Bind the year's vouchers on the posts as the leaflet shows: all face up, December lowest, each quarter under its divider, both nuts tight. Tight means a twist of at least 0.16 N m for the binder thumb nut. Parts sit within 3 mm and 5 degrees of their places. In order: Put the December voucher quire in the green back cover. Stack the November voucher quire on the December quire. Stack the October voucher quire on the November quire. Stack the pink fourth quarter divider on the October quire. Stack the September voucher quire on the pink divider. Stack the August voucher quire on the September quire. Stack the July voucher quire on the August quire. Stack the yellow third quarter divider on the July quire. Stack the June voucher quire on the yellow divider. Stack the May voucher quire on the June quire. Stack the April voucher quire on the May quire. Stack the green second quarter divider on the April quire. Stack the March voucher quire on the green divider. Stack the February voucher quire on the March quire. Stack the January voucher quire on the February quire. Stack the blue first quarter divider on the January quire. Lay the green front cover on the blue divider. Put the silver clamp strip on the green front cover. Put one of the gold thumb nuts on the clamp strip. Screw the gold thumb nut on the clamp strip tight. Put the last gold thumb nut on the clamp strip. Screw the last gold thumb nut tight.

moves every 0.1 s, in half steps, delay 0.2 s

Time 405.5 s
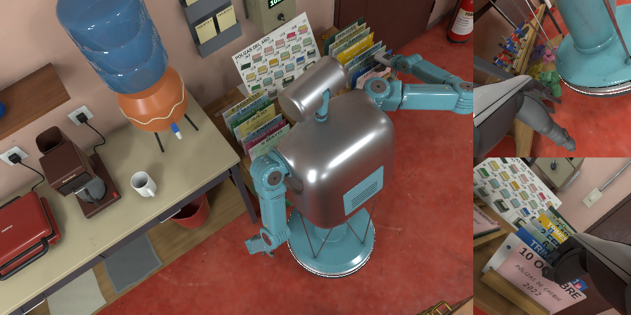C559 R592862557483595526448469579007t515536624i521558626m504558625e644802465 L452976393495599487467486407096t515512623i521394624m504394625e471861369

Rt501509498
Rt504521491
Rt504521491
Rt504520490
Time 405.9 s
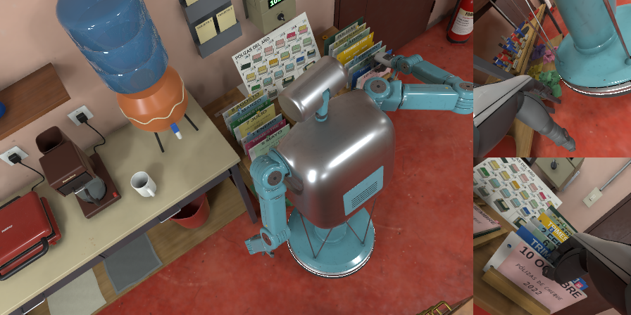C559 R592862557483595526448469580003t516540623i521558626m504558625e644802465 L452976393495599487467486407096t515512623i521394624m504394625e471861369

Rt503519489
Rt503519489
Ri500495499
Rt503516490m500494498
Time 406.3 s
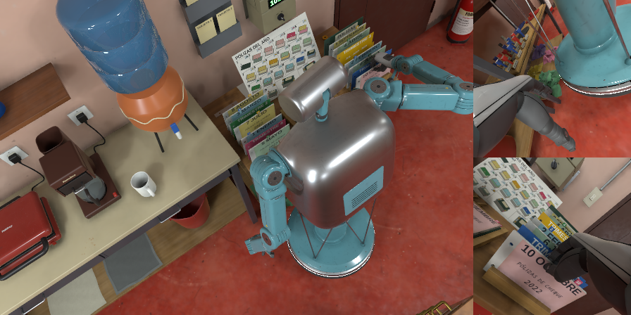C559 R593862557483595525448470580000t518548620i521562627m504562627e644802465 L452976393495599487467486407096t515512623i521394624m504394625e471861369

Rt502516491
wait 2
R500486496
R503470492
R505450493
R502438498e501478486
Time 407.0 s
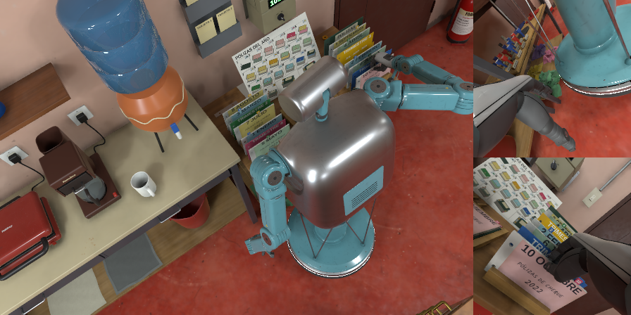C559 R593861556483595526448469579000t518550619i522563627m504563627e644802464 L452976393495599487467486407096t515512623i521394624m504394625e471861369

R493428509493500495500e503476508
R484422518485500489500e504468540
R475426530476500484500e505462574
R469432539470500481500e498464605
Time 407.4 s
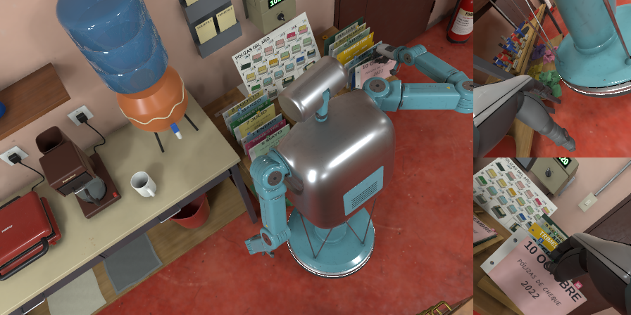C559 R592847557486596523447473580000t518552618i522565627m504563627e645797463 L452976393495599487467486407096t515512623i521394624m504394625e471861369

R466436543468500479500
R463438540468500479500
R457446534470500479500
R450456527470500479500
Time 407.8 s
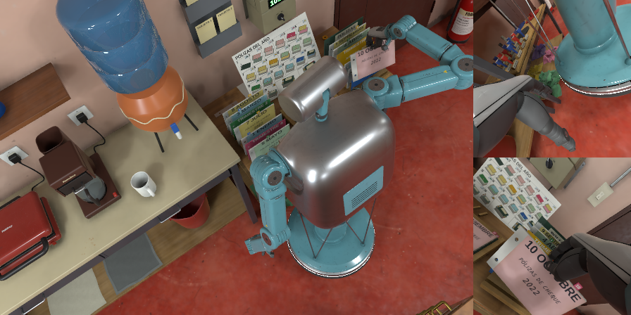C559 R586833564499600501445499583000t518552618i522565628m504562627e644789483 L452976393495599487467486407096t515512623i521394624m504394625e471861369

R437474514468500479500
R424490501468500479500
R413510490470500479500
R406524483470500479500
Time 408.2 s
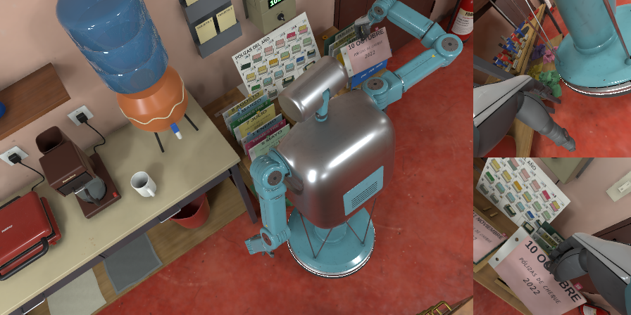C559 R575825567514596478447526580000t518552618i522565628m504562627e635788508 L452976393495599487467486407096t515512623i521394624m504394625e471861369

R401530477470500479500
R399530475472500478500e401518577
R401532473472500478500e394514568
R401532475470500481500
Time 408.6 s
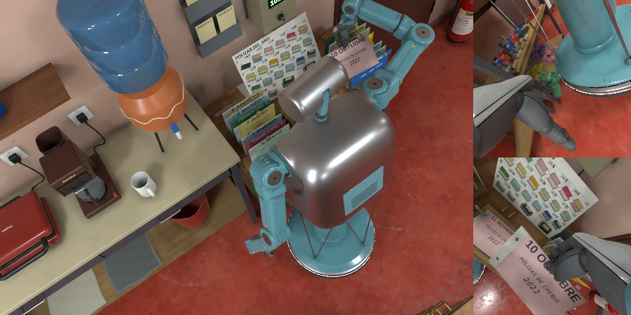C559 R555830563528586457453551572000t518552618i522565628m504563627e617793530 L452976393495599487467486407096t515512623i521394624m504394625e471861369

R401534473470500481500e388512547
R403536471470498483500e387498537
R409540468468498485500e392488526
R416546466467498487500e399498515
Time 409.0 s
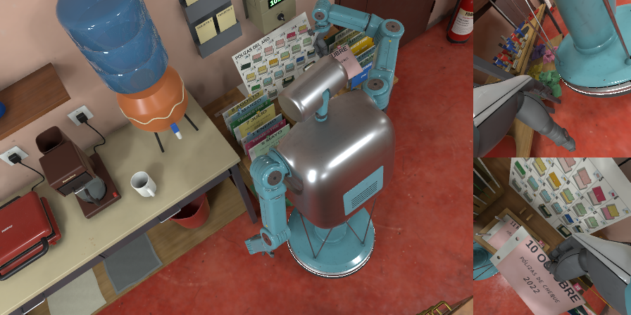C559 R535836556540569440462572558000t518552618i522566628m504562627e594796542 L452976393495599487466486407096t515512623i521394624m504394625e471861369

R428552464465496491500e406520507
R440558461465494495500e418538500
R455562466470494497500e433544494
R467562473476496498500e449542491
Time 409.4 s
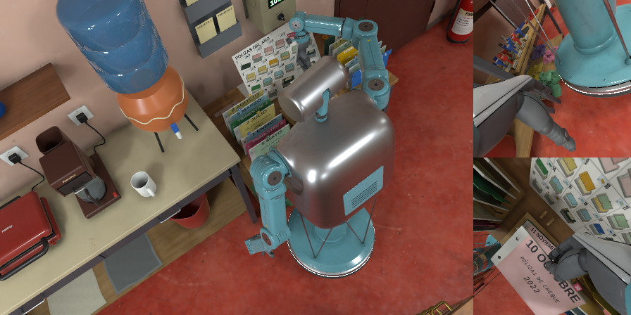C559 R518845549547548426468587536000t518552618i522566628m504563627e572797546 L452976393495599487467486407096t515512623i521394624m504394625e471861369

R482550484
R493534495496500500500
R500518500
hold
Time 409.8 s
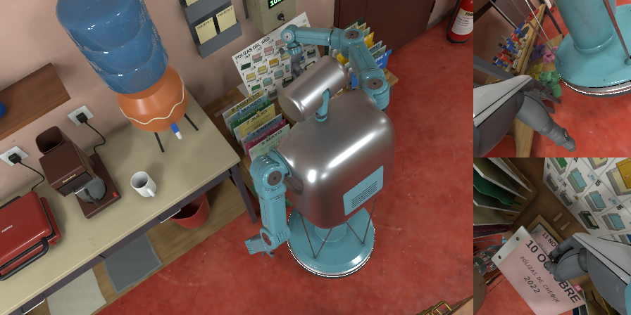C559 R512857544550536421468592522000t518552618i522566628m504563627e560805545 L452976393495599487467486407096t515512623i521394624m504394625e471861369

hold
hold
R500504500502498502500
R500508500
R500514498504496504500
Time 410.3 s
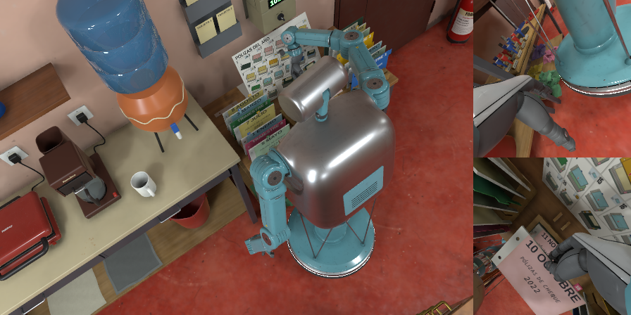C559 R512858544549536421468592522000t518552618i522566628m504563627e560806544 L452976393495599487467486407096t515512623i521394624m504394625e471861369

R500518498504496504500
R500518498
R500518500502498502500
R500520500
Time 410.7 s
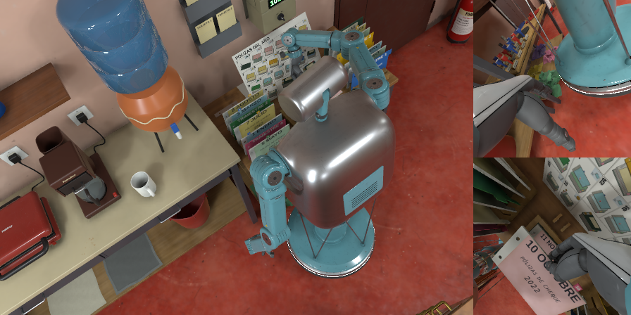C559 R512861543551540423465591524000t518552618i522566628m504563627e561807544 L452976393495599487467486407096t515512623i521394624m504394625e471861369

R500520500
R500518500
R500516500
R500514500
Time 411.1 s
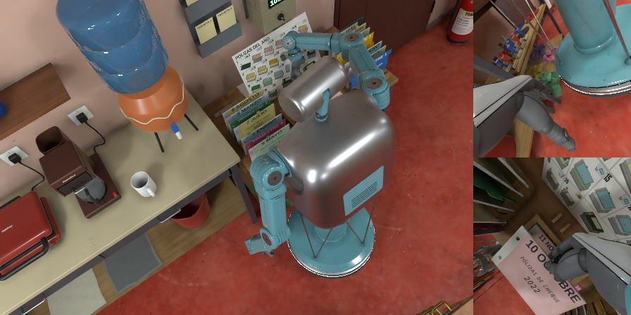C559 R512865543551541424464590524000t518552618i522566628m504563627e560809544 L452976393495599487467486407096t515512623i521394624m504394625e471861369

R500512500
hold
hold
hold
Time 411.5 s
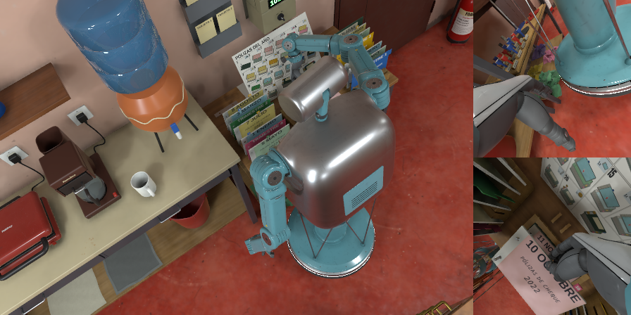C559 R512868544551541424464590525000t518552618i522566628m504563627e560811544 L452976393495599487467486407096t515512623i521394624m504394625e471861369

R500514500
R500530500
R498538500498500500500
R498538500
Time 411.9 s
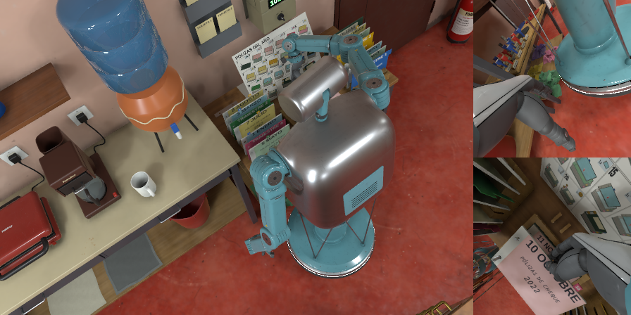C559 R512870544551541424464590525000t518552618i522566628m504563627e560811543 L452976393495599487467486407096t515512623i521394624m504394625e471861369

R500538500
R500534500
R500522500
hold
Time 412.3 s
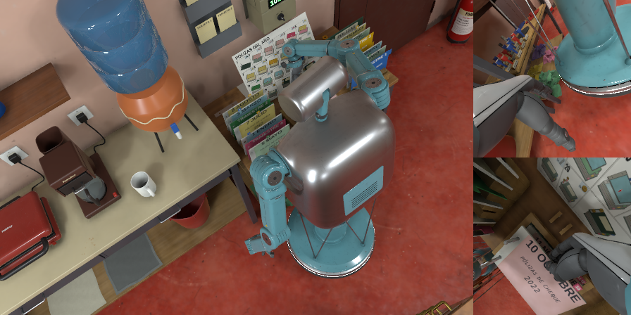C559 R512878544551540424464590524000t519552618i522566628m504563627e557815542 L452976393495599487467486407096t515512623i521394624m504394625e471861369

hold
hold
Rt499490502i500499500m500499500
Rt500491501i500499500m500499500
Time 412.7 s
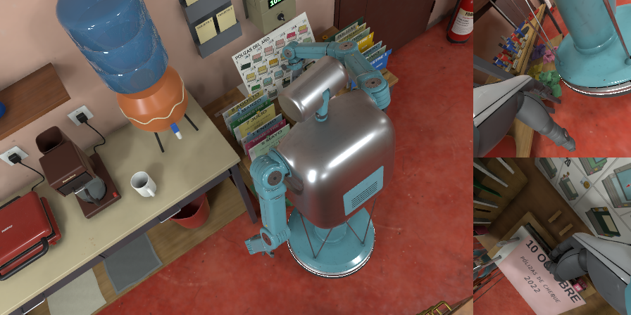C559 R512881544551540424464590524000t519552618i522566628m504563627e556817541 L452976393495599487467486407096t515512623i521394624m504394625e471861369

Rt500491501i500501500
Rt499489501i500501500m500501500
Rt498491502i500499500m500500499
Rt498495502i500499500m500499500
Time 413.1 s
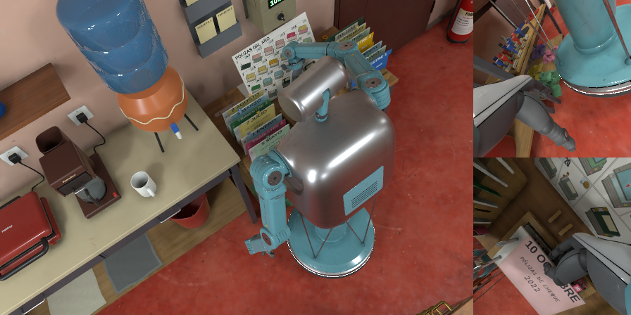C559 R512881544551540424464590524007t518543619i522566628m504563627e556817541 L452976393495599487467486407096t515512623i521394624m504394625e471861369

Rt499499501m500499500
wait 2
R498500504502500502500
R495500509504500504500
R491500515507500505500
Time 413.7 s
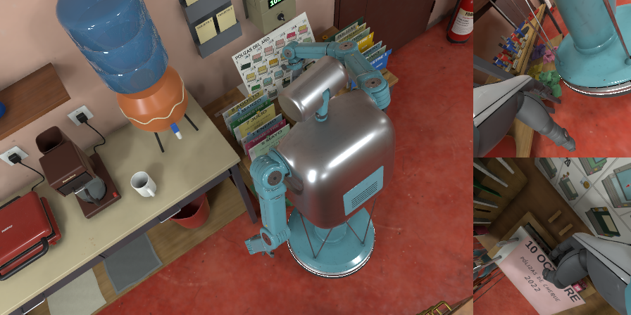C559 R512881544551540424464590524014t516536621i522566628m504563627e556817541 L452976393495599487467486407096t515512623i521394624m504394625e471861369

R488496517511500507500
R488472517517500510500e521472514
R489444515521500514500
R497418508525504512500t499498501
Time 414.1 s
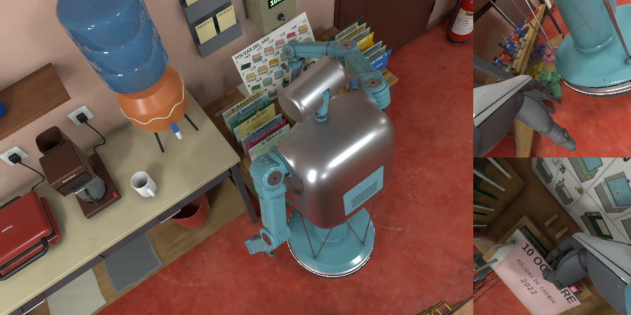C559 R510881546549546426461588528013t516536621i522566628m504563627e556816541 L452976393495599487467486407096t515512623i521394624m504394625e471861369

R500402502525508508500t499496502
R504396500524510502500t499495503
R504398496524514500500t499496502e533442509
R503410492526518502500t499497501e535446505
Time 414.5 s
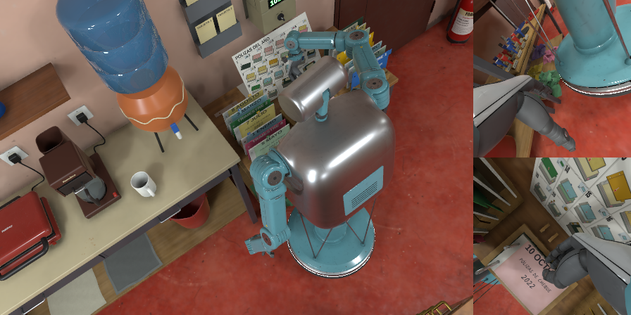C559 R509865549543562435455578544015t516534622i522566628m504563627e567806545 L452976393495599487467486407096t515512623i521394624m504394625e471861369

R505424489527520506500
R503440488527522508500
R503452486527522508500
R501460486527522510500
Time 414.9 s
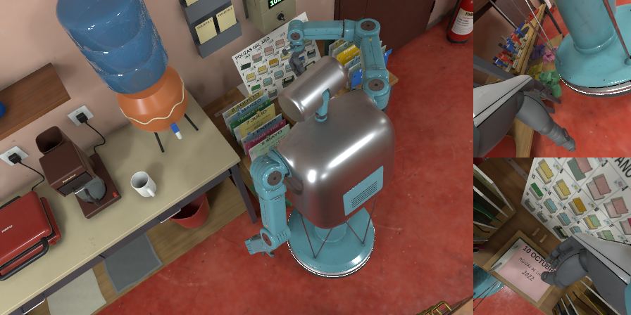C559 R509847547534575444460566564019t515530624i522566628m504563627e575795546 L452976393495599487466486407096t515512623i521394624m504394625e471861369

R501466484527520510500
R501472484527520510500
R501476484527522512500
R501476484527522512500
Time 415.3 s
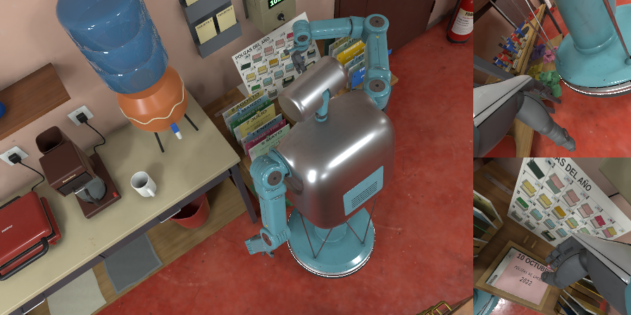C559 R509838545521587456468548581020t515529624i522566628m504563627e580790546 L452976393495599487467486407096t515512623i521394624m504394625e471861369

R501476484527520512500
R501480486521518508500
R499486490515512507500
R499494494508506503500
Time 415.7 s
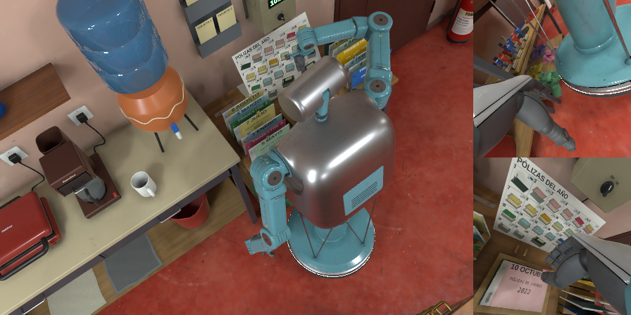C559 R509833542507596473479528594020t515529624i522566628m504563627e582788545 L452976393495599487467486407096t515512623i521394624m504394625e471861369

hold
R500500500
hold
B499500501
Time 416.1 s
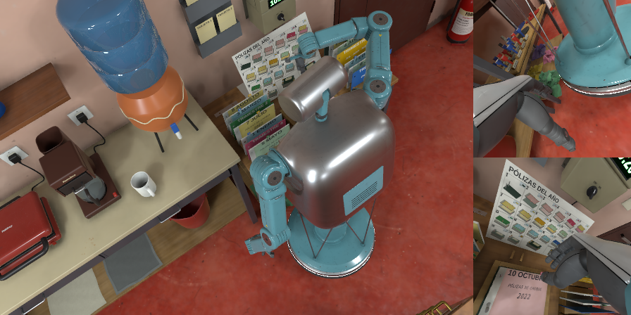C559 R509831541503598480484520597020t515529624i522566628m504563627e582787545 L452976393495599487467486407096t515512623i521394624m504394625e471861369

B497500509
B493499523
B488498538
B483497551
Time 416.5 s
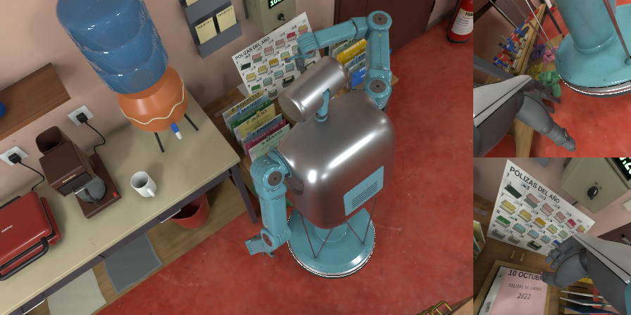C559 R508831540503598480483521596020t515529624i522566628m504563627e581787545 L453976392495599487468486406096t515512623i521394624m504394625e472861368

B479496561
B478496567
B478496568
B479496565
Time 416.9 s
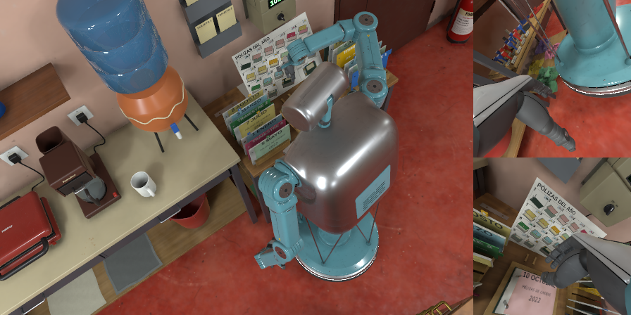C559 R495831530506598480469521593020t515529624i522566628m504563627e567787546 L463976376497599486482486403096t515512623i521394624m504394625e485861354

B481497558
B485497547
B489498533
B494499518
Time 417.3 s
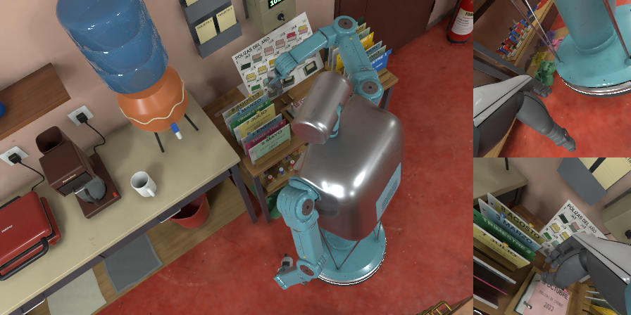C559 R481831514510598482451521585020t515529624i522566628m504563627e548787544 L480976356500599486501486401096t515512623i521394624m504394625e506861340

hold
hold
hold
hold
